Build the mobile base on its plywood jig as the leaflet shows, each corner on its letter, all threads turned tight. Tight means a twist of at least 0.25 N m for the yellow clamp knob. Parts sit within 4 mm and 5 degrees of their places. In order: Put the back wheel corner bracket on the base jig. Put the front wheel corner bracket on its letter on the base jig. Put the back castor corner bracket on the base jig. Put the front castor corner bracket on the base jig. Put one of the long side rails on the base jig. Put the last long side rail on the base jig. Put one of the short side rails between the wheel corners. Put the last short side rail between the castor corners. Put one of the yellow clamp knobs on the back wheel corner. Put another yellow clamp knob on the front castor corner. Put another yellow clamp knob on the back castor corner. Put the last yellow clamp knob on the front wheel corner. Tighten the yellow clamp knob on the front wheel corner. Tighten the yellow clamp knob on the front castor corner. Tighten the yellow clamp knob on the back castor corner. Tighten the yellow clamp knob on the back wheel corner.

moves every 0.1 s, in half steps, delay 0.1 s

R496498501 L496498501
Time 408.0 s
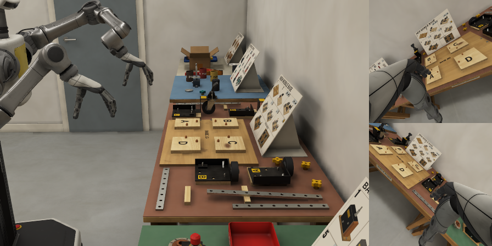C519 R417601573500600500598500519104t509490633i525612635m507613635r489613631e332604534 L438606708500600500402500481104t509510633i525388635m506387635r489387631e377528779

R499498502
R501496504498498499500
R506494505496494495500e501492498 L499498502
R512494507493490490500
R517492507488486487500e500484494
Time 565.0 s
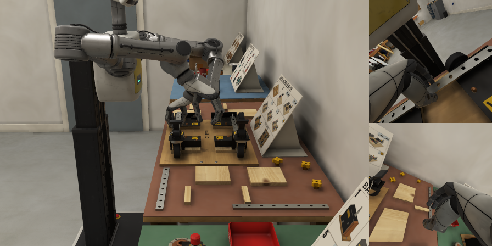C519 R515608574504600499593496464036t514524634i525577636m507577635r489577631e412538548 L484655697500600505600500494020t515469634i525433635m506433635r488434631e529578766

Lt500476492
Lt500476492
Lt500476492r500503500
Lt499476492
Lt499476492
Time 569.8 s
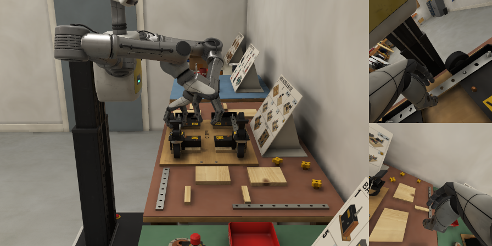C519 R515608574504600499593496464036t514524634i525577636m507577635r489577631e412538548 L484655696502600503600498495036t514476634i525423635m506423635r489423631e529578766

hold
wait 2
Ri500502500
Rt498492501i498510502m499492496r499495498
Rt497480502i496522502m499474475r499477484
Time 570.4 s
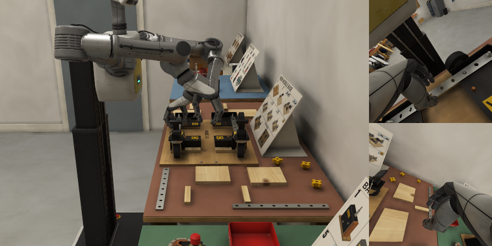C519 R515608574504600499593496464037t514524634i525577636m507577635r489577631e412538548 L484655697502600503600498495036t514476634i525423635m506423635r489423631e529578767

Rt496474500i493529499m500473458r500466461
Rt496475498i494524497m502483457r501474450
Rt498483497i495514497r501490459
Rm500497489
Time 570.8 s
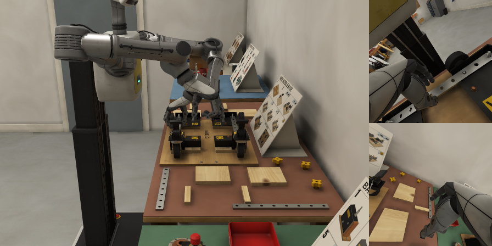C519 R515608574504600499593496464068t509495635i518610635m507548590r489542585e412538548 L484655697502600503600498495036t514476634i525423635m506423635r489423631e529578767

Rm500499493r500501492
hold
R502500499500502500500t501503501i500497501 L498492501
R510506493500508500500t501507501i500493501 L499480502
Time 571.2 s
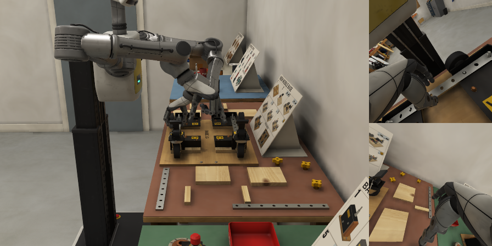C519 R515608574504600499593496464073t509490633i516611635m507547581r489543572e412538548 L484655697502600503600498495036t514476634i525423635m506423635r489423631e529578767

R524518482500516500500t502510501i500490501 L502464514500504500500
R541532469500528500500t502511500i500489500 L507448531499506498500
R556544458501538502500t502509500i500490499 L513442548501510498500
R566552450501544502500t502509498i500490496 L515448564501512498500
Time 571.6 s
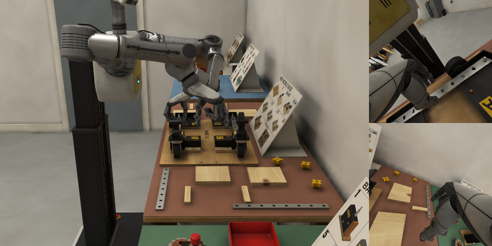C519 R520612570504600500588496453058t510500634i516600636m507547580r489544572e419537546 L485648699503600503600498493036t514476634i525423635m506423635r489423631e529573770

R572556447500548500500t502509494i500490492 L518458574501514496500
R574556446500550500500t503510491i500490489 L519466578501516496500
R574556446500550500500t502510490i500491492 L521468582503518495500
R573556444498550501500t502510493i500491495e618520516 L523470589503518495500
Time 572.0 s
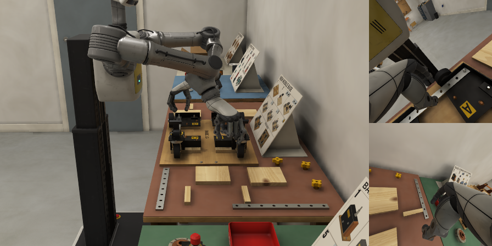C519 R535623559502600500569499427038t513513629i517586628m507547580r489544572e441539545 L489639713506600502598495483036t514476634i525423635m506423635r489423631e526564782

R571556445498548501500t502509497i500496499 L525470597505518494500
R572552447498546501500i500497500 L527470603505520494500
R566554449498546501500t499496503i501498499r500500499 L528470604505522494500e454454575
R565554451498544499500t499501502i501491498m500500497r500500497 L528470606505522494500
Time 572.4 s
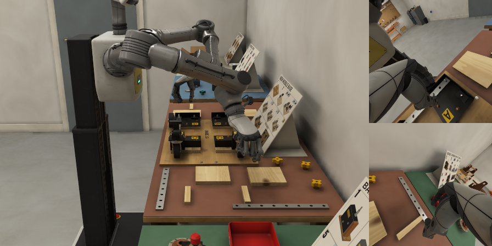C519 R550635547501600501540500409023t515524622i517578624m507547580r489544572e463544549 L495633732510599503595491470036t514476634i525423635m506423635r489423631e519556799

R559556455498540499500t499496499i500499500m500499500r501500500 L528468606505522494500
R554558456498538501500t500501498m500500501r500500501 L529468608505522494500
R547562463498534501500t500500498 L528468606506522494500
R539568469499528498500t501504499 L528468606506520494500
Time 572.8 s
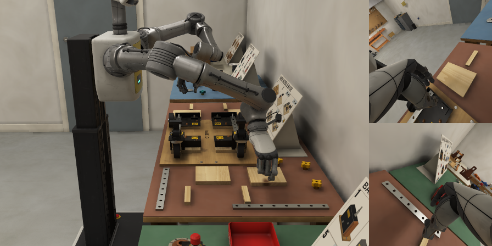C519 R564649536500600500509500400024t515521623i517576623m507547580r489543571e486558558 L503625756515599502588488454036t514476634i525423635m506423635r489423631e502545819

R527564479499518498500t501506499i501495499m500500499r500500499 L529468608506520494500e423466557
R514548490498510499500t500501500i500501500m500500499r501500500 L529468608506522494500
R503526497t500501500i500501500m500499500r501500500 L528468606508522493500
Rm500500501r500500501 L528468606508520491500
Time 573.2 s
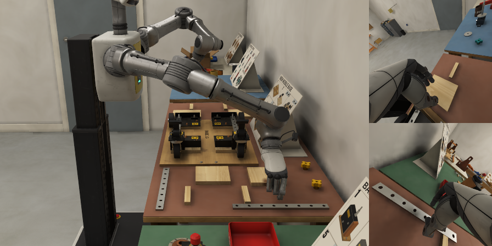C519 R569660532499600500497500400019t516525622i518574623m507547580r489544571e493567563 L509620775518598502580486442036t514476634i525423635m506423635r489423631e489540829

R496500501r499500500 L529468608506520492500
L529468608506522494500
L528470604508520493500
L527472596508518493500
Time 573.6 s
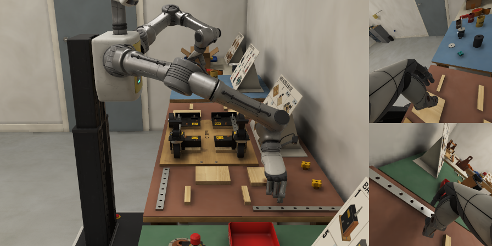C519 R569662532500600500497500400021t515525622i517577623m507547581r489544572e493568563 L515613797523597502570485430036t514476634i525423635m506423635r489423631e471537838

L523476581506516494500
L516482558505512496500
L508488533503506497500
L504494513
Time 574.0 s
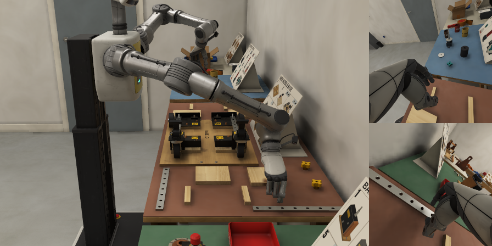C519 R569662532500600499497499400021t515525622i517577623m507547581r489544571e493568563 L520608813527596503561485422036t514476634i525423635m506423635r489423631e459536842

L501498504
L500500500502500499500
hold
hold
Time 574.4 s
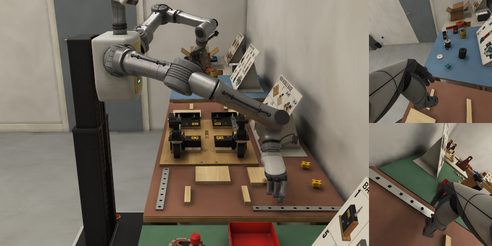C519 R569662532500600499497499400021t515525622i517577623m507547581r489544571e493568563 L521608815527596503560486422036t514476634i525423635m506423635r489423631e458536842

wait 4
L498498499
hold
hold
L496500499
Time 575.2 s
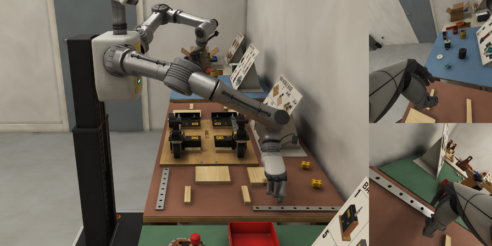C519 R569662532500600499497499400021t515525622i517577623m507547581r489544571e493568563 L521608814527596504560486422036t514476634i525423635m506423635r489423631e459536842

hold
R498496501
R498484501 L498498501
R499470504
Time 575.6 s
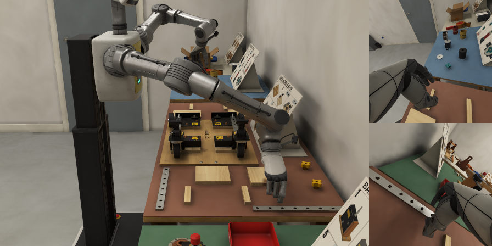C519 R569662532500600499497499400021t515525622i517577623m507547581r489544571e493568563 L521608814527596504560486422036t514476634i525423635m506423635r489423631e459536842

R505454517
R515446535
R523450556
R529466568
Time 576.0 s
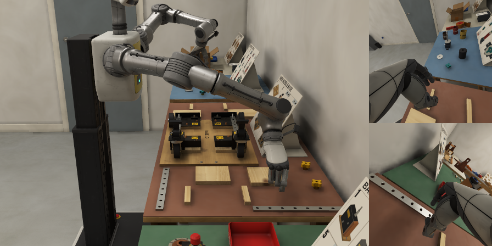C519 R571652537500600499497499400021t515525622i517577623m507547581r489544571e493563563 L521608814528596504560486422036t514476634i525423635m506423635r489423631e459536842

R530482570
R529492568
R524498559502500499500
R522500552
